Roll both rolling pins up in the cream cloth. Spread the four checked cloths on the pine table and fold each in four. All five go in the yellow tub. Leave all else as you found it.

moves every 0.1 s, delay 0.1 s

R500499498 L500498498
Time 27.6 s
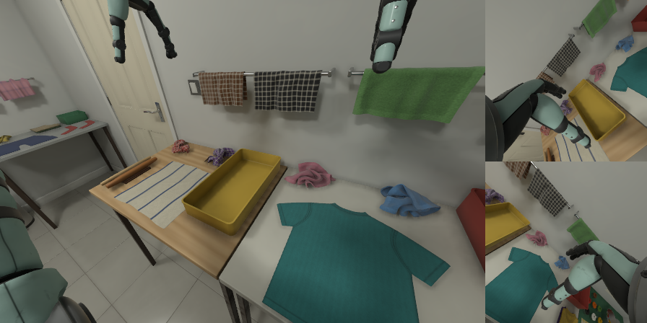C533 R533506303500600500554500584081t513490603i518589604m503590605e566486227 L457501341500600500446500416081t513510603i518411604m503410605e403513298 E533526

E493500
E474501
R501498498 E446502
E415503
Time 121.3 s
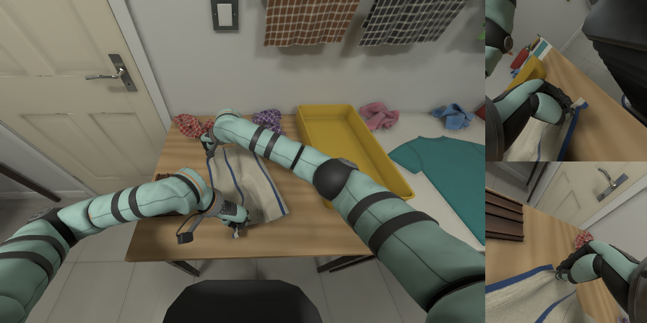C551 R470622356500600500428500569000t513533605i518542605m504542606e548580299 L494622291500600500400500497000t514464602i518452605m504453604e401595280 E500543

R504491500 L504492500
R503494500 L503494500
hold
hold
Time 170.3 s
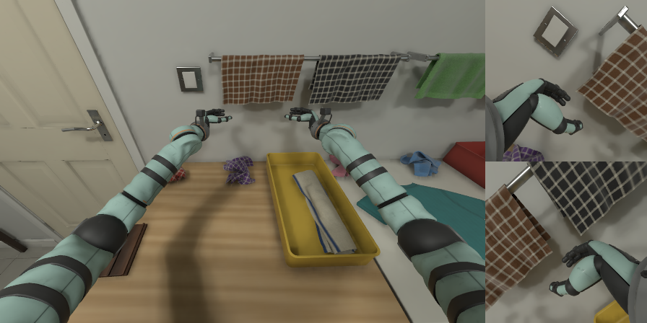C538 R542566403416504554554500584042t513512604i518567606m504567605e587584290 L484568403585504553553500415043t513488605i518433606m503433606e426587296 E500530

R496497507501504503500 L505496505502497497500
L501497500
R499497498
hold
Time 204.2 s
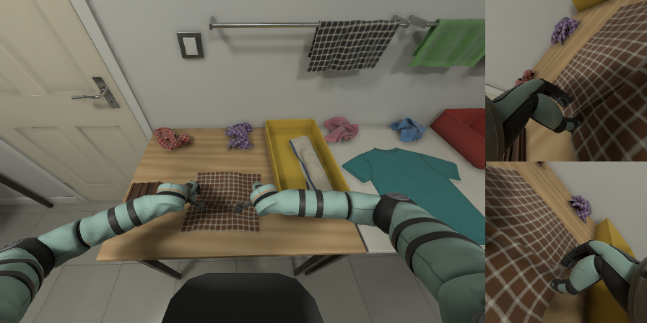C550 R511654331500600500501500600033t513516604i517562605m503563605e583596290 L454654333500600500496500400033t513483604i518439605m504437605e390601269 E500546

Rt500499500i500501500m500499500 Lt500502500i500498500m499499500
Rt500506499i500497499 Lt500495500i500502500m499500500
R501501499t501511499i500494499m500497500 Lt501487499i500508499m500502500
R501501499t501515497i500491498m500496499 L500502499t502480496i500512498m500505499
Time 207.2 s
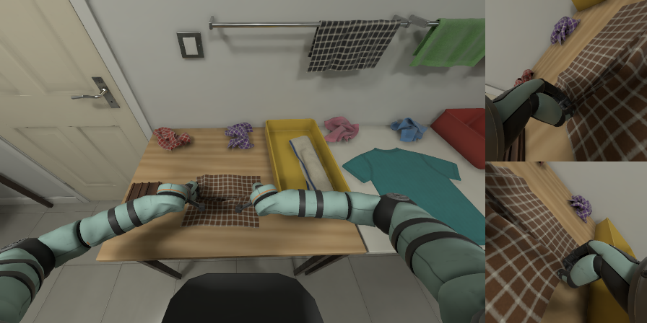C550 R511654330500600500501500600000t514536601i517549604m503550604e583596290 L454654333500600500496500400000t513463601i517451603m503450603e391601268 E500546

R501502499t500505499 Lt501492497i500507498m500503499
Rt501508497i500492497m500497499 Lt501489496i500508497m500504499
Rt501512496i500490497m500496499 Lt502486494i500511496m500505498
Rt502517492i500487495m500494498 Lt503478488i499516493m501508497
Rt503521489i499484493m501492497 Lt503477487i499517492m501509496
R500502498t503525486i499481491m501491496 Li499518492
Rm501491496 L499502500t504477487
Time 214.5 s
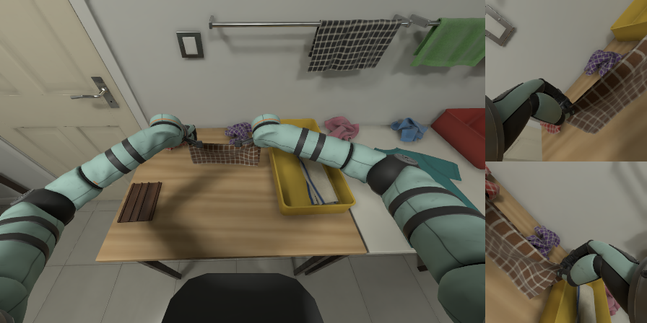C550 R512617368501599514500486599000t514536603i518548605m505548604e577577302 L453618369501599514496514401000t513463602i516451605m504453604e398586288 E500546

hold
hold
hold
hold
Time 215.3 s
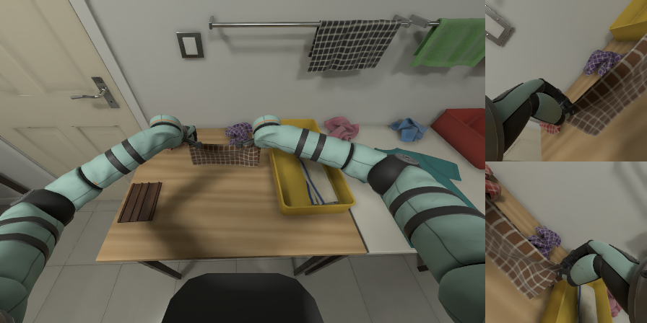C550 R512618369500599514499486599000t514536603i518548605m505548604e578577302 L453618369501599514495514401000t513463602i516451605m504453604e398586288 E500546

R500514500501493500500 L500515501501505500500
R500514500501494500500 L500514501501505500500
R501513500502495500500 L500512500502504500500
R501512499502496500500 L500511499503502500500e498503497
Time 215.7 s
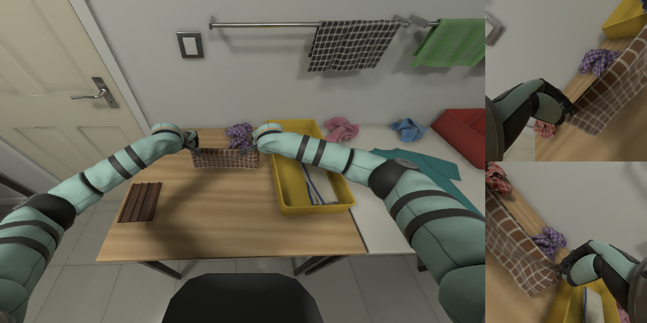C550 R512625369499599515490485598000t514536602i518548605m505548604e579579301 L453625370502599515488515402000t513463602i516451605m504453604e398588287 E500546

R501510497502498501500 L500511497502501499500e498504497
R501509493503500501500 L500509493502501499500
R500508489503500501500 L500507489503500500500
R500507485504500500500 L500507485504500500500
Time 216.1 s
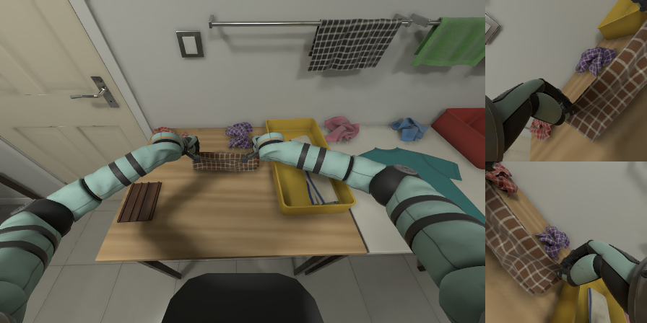C550 R512631368497598519487481597000t514536602i518548605m505548604e580583298 L453630368503598519486519403000t513463602i516451605m504453604e396590284 E500546

R501507483504500500500 L501506483504500499500
R501507484504500501500 L501507484504500499500
R501507485503500501500e505507493 L501508485503500500500
R501509486503500500500e504507494 L500508486503500500500
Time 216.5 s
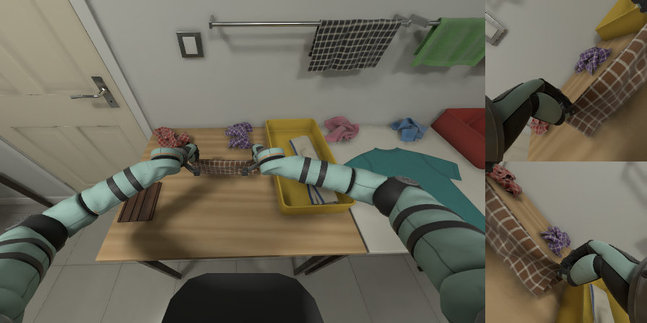C550 R512634361497597524487475596000t514536602i518548605m505548604e583588295 L453634362504597525486525404000t513463602i516451605m504453604e394595278 E500546

R501509487503500500500 L500509487503500499500
R500509487503500501500 L500510487503500499500
R500509487504500501500 L501509487504500500500
R501510487504500500500 L501509487504500500500
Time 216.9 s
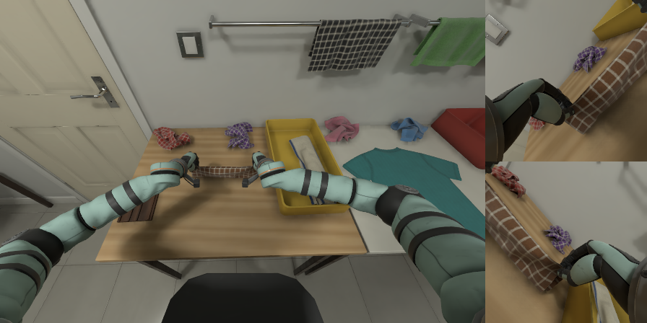C550 R512639356496596529487471595000t514536602i518548605m505548604e585592292 L453639357504596529486529405000t513463602i516451605m504453604e392599272 E500546

R501509487503500500500 L500508487503500499500
R501508487503500501500 L500508487503500499500
R501508486504500501500 L500508486504500500500
R501507486504500500500 L500507486504500500500
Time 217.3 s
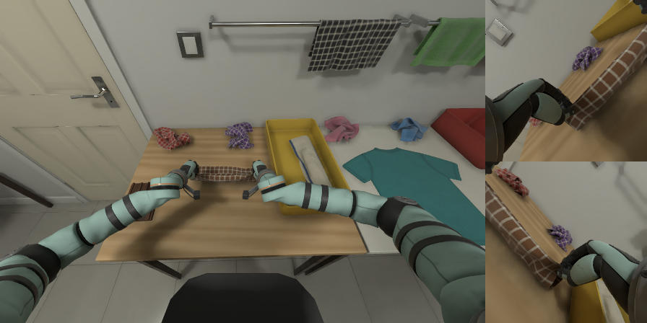C550 R512643351495594533487466593000t514536602i518548605m505548604e586597287 L453643352505594533486534407000t513463602i516451605m504453604e392603266 E500546

R500505486505500500500e502507492 L500506486504500499500
R500505485505500501500 L500505485505500499500
R501505484505500501500 L501504484506500500500
R501504483506500501500 L501504484506500500500e499507482
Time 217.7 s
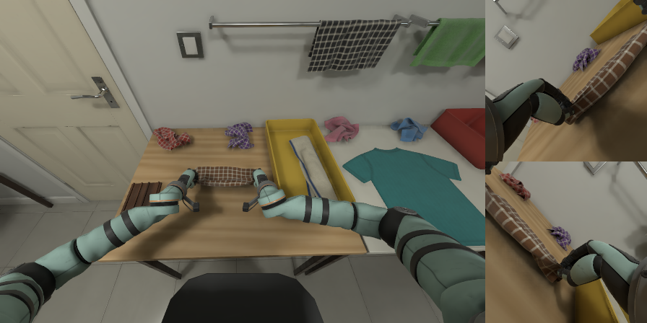C550 R512646345494591541488459590000t514537602i518548605m505548605e587601283 L453646345506591541487541410000t513463602i516451605m504453604e392607258 E500546

R501504483506500501500 L500504484506500499500
R501505484505500500500 L500504484505500499500
R500505485505500500500 L500504484504500499500
R500506485504500501500 L500505485504500500500
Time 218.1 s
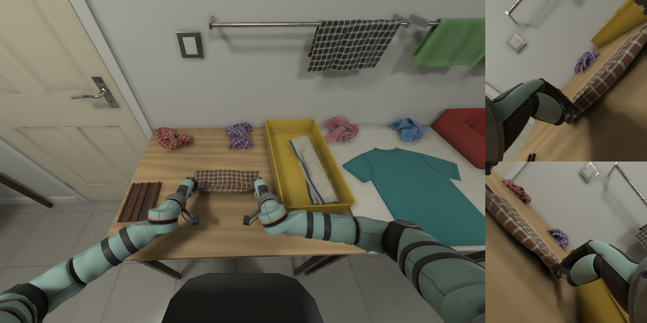C550 R512649338494587548488451587000t514537602i518548605m505548605e588606277 L453649339507587548487549414000t513463602i516451605m504453604e391611249 E500546

R500506486503500501500e501505493 L501506486504500500500
R501505489 L501505489
R501504492502500500500 L500504492501500499500
hold
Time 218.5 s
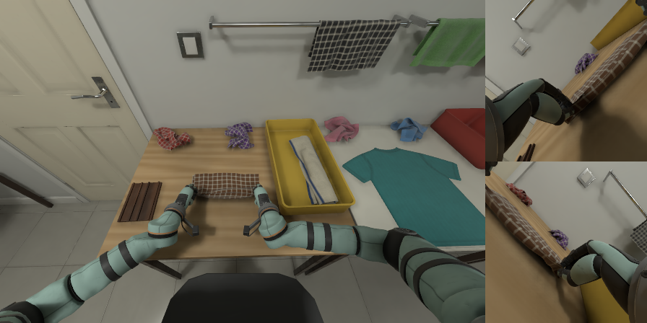C550 R512652333493585552488448584000t514537602i518548605m505548605e588608274 L453651334508585552488552416000t513463602i516451605m504453604e392613242 E500546

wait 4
L500499499
hold
hold
R501496498t503526485 L500496499
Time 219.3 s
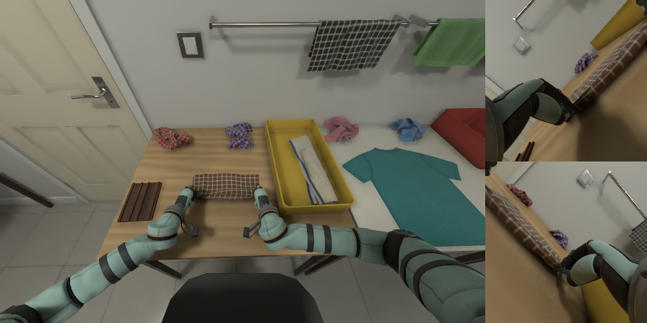C550 R512652333493585553488447584000t514537602i518548605m505548605e588609273 L453652333508585552488553416000t513463602i516451605m504453604e392613241 E500546

R501494497t501517491i499485493m499495497 L500494498t503484492i501514494m500504498
Rt499499499i500499498m499504499 Lt501502500i501501499m499495500
Rt499485502i500509500m499510500 Lt499515502i501491500m499489501
Rt499482503i501511501m500511501 Lt499518503i500489501m499489501
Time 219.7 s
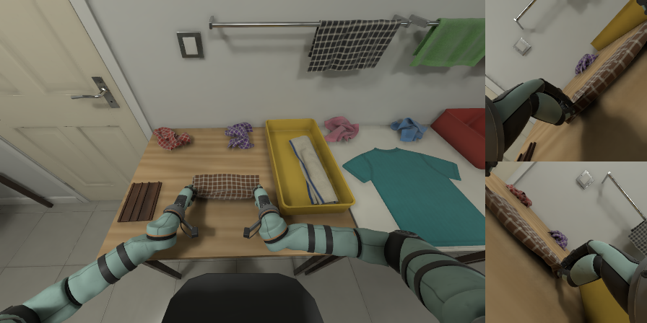C550 R512651332493585553488447584001t514536602i517549604m504550604e589609273 L453651333508585552488553416001t514464602i518451605m504450604e392613241 E500546

Rt499483502i500511501 Lt499517502
Rt500492501i500505501m500503501 Lt500508501m500497500
Rt500498500i500501500 Lt500502500i500499500
hold
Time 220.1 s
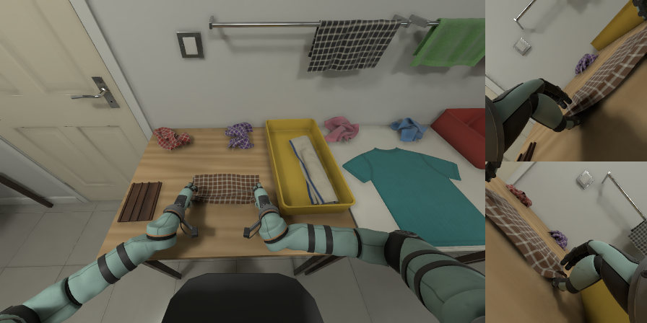C550 R512651332493585553488447584027t513519605i518559605m504559606e589609273 L453651333508585552488553416027t513481605i518441606m503441605e392613241 E500546

Rt500501500
hold
R500497498 L500497498
R500494495 L500494495
R501491493t500499500i500501500m500502500 L500491492t500501500i500499500m500499500
R502489491 L500488491
R502488492t500497500i500502500m500502500 L499488492t500502500i500498500m500498500e493494499
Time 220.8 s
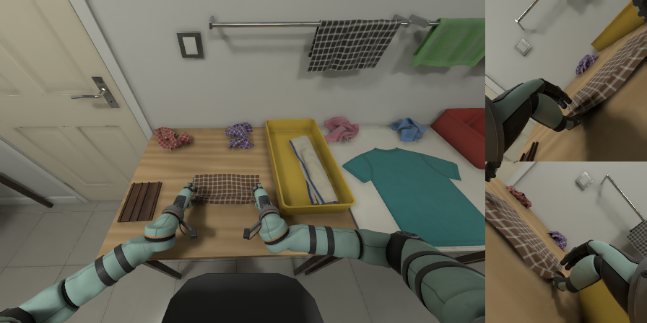C550 R512649331493585553488447584027t513520605i518559605m504559606e589609272 L452649331508585552488553416027t513480605i518441606m503441605e391613240 E500546

R502488495499499500500t500498500i500502500 L498488495t500502500m500498500
R502488498498498500500t500497500i500503500m500502500 L496487498499502501500t500503500i500497500m500497500
R503488500497495499500 L494487500497505502500
R503487501495492498500t500497500i500503500m500503500e513480514 L493488501495507501500t500503500i500497500m500497500
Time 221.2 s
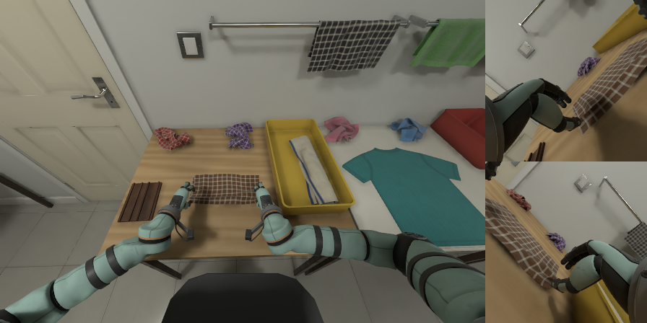C550 R513644329492586551487448585031t513517605i518562605m504561606e592608272 L451644329508585551487552416031t513482604i518439606m503439605e387609240 E500546

R502487501493490498500e515474518 L491487501493509502500
R502488501491487497500t500497500i500503500m500503500 L490487501491510503500t500503500i500497500m500497500
R503488502491485497500 L490488502491512503500
R503488502491485497500t500497500i500503500m500503500 L489488502491513503500t500503500i500497500m500497500
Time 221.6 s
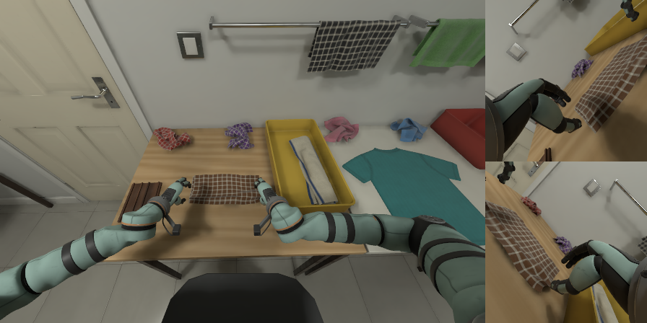C550 R513639329488591540472458586037t513515605i518565605m503564606e598598278 L447639330511591541474542413037t513485604i518436606m503435605e378597247 E500546

R502488502491485496500i500502500 L489488502490513503500
R501488502492485497500t500498500 L490489502491512503500t500503500
R501489502493486497500i500501500 L490490502493511503500t500502500
R501490503494487497500t500498500i500501500m500501500 L491491501494510503500i500499500m500499500
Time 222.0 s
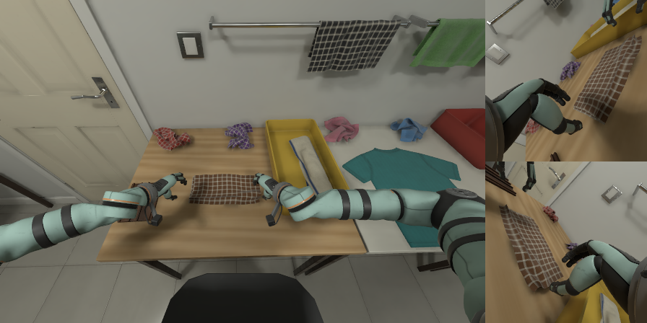C550 R514635330485596525450471582042t512512605i518567605m503567606e603582285 L443635330513596526455529415043t512488604i518433606m503433605e370577257 E500546

R501490503495487497500 L493491501495510502500
R500491503496487497500i500501500m500501500 L494491502495510503500t500501500i500499500m500499500
R499491504496487496500 L494492502495510503500i500499500
R499491505496488496500t500499500i500501500m500501500e491465516 L494493502495510503500t500501500i500499500m500499500
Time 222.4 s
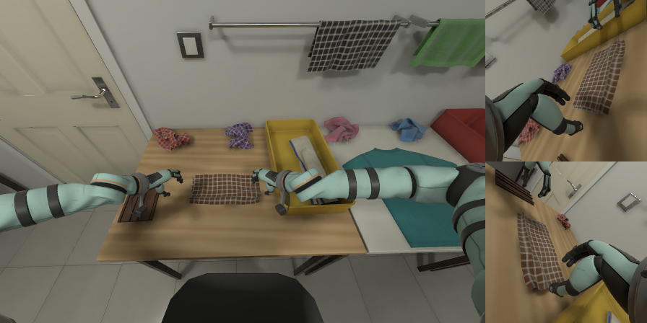C550 R514632331486598515433480572045t512510605i518568605m503568606e604569291 L439632331512598516441520422045t512489604i518432606m503432605e369563263 E500546

R499491506496488496500 L494493503496510503500
R499491506496487496500i500501500m500501500 L494493503496509504500t500501500i500499500
R498491506497486496500 L494492502496509504500
R498492506497486496500 L494493503497510504500m500499500
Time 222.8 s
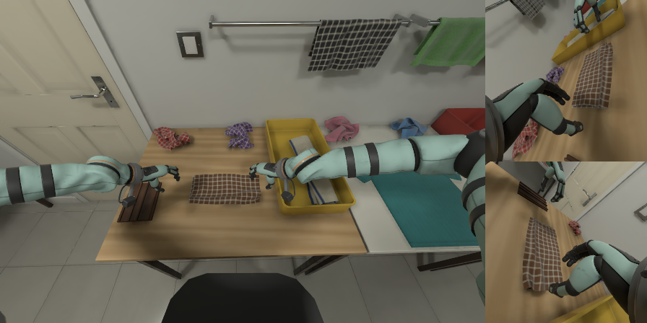C550 R513628333490599507419488558046t512510605i518569605m503569606e599553297 L436629332509599508430512430046t512490605i518431606m503431605e371550269 E500546

R496493505497486496500 L495494503497510504500
R493496504497487497500 L496495502497510504500e504499507
R497493509499489496500e408432510 L496495502497510503500e503501506
R501489513501490495500e429456500 L496496503498509502500
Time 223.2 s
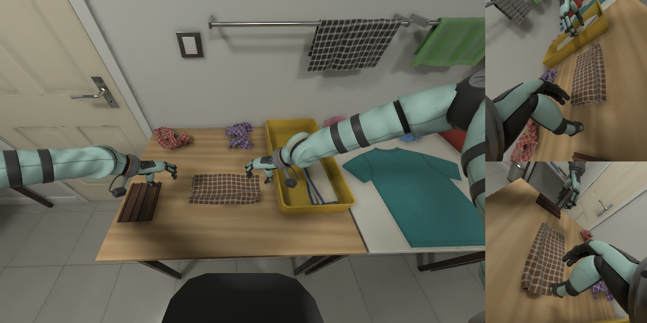C550 R511627335494600500408495539047t512510605i518569605m503569606e579530304 L433627334503600503419504441047t512490605i518431606m503430605e372545272 E500546

R500492506500491496500e460482498 L498496502499507502500
R501496502499493498500e481496500 L500497500499505502500
Re492501501 L502497499
R502500498500499499500
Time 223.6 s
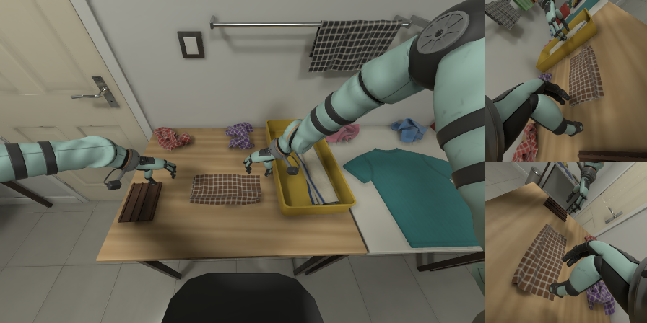C550 R512624340500600500404500527047t512510605i518569605m503569606e561519304 L432627335501600500413501450047t512490605i518431606m503430605e375546274 E500546

hold
L500499499
hold
hold
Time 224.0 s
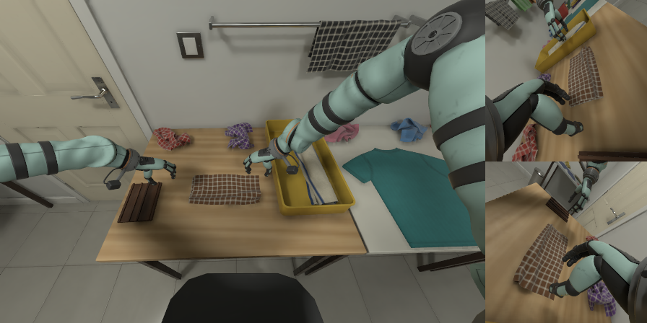C550 R512624340501600500403501526047t512510605i518569605m503569606e559519304 L431626335501600500413500451047t512490605i518431606m503430605e374546274 E500546

R502503499e505507502 L502502499e498512499
R502511499e512517505 L502510499e495529496
R501519499499500500500e513525507 L501519500e494541495
R500522500e512528507 L500523500e495542496
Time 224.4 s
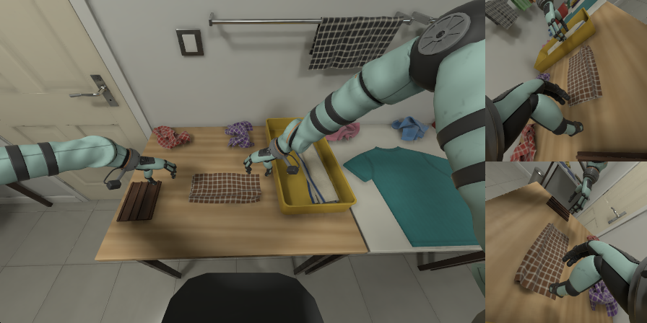C550 R512624339501600500403501526047t512510605i518569605m503569606e562520305 L432627335500600500413500451047t512490605i518431606m503430605e373550272 E500546

R500524499e511528508 L500524499e496541497
R501520499e509524506 L501520499e496537497
R501513499501500501500e507518504 L501512498e496531497
R501504498e505509502 L501503498e497522497
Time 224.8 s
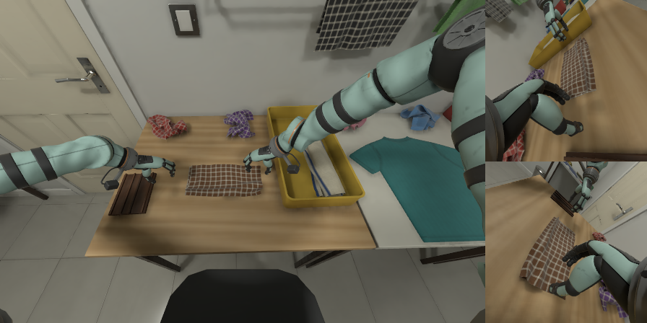C552 R512624334501600499403501526047t512510605i518569605m503569606e567521302 L431627330500600499413500451047t512490605i518431606m503430605e371557265 E500546

R501497498 Le499510498
hold
hold
hold
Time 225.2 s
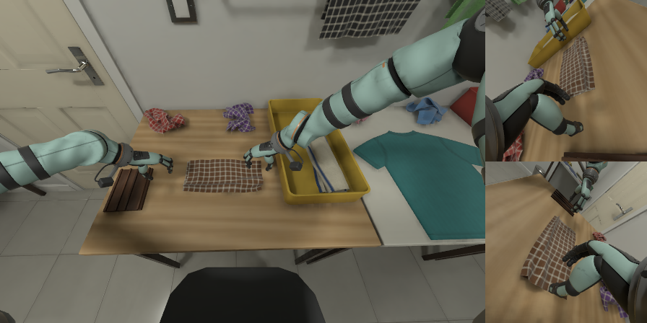C553 R512621332500600500403500526047t512510605i518569605m503569606e569518300 L431624327500600500413500451047t512490605i518431606m503430605e369557261 E500546

hold
R499500500501500500500
R492500502503499501500
R481501506507497501500
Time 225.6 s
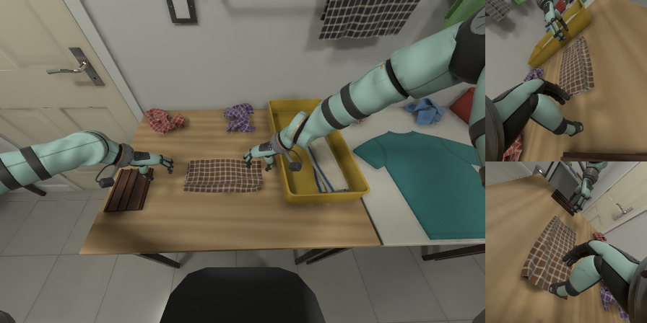C553 R511622332500600500403500526047t512510605i518569605m503569606e569519301 L431624328501600500413500451047t512490605i518431606m503430605e369558262 E500546

R469501511511496502500
R458500514514496503500
R451497516516496502500e489533510
R448493516516497502500e490538509
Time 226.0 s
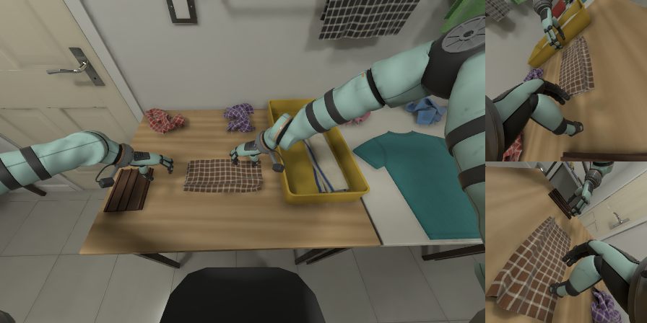C553 R498622338497599515402494520047t512510605i518569605m503569606e566527304 L431624328500600500413500451047t512490605i518431606m503430605e369558262 E500546

R450490515514500501500e491546508
R457488515511502499500e492550505
R467487514507503498500e492552502
R480489512502503496500e493553498
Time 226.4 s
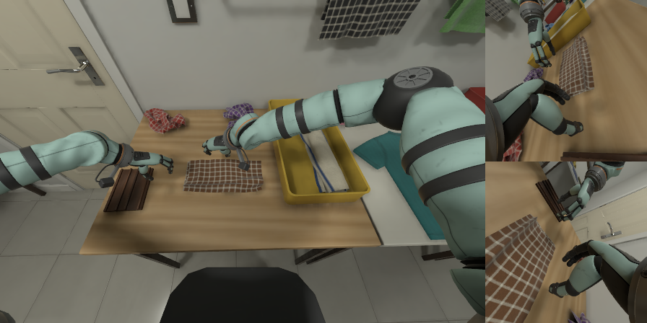C553 R476619346498594534402491518047t512510605i518569605m503569606e562544307 L431624328500600500413500451047t512490605i518431606m503430605e370558262 E500546

R493493509496502495500e494553494
R504498505491499495500e494550491
R513504501487496496500e495546489
R518508497486494498500e495541487
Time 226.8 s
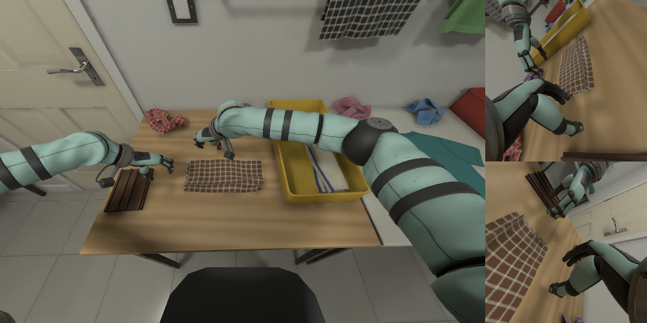C553 R471616350506596529402500519047t512510605i518569605m503569606e559566305 L432624328500600500413500451047t512490605i518431606m503430605e370558262 E500546

R520510495486492500500e496536487
R520511493487491502500e496529488
R517511493489492503500e496523489
R514508494493494503500e496516491
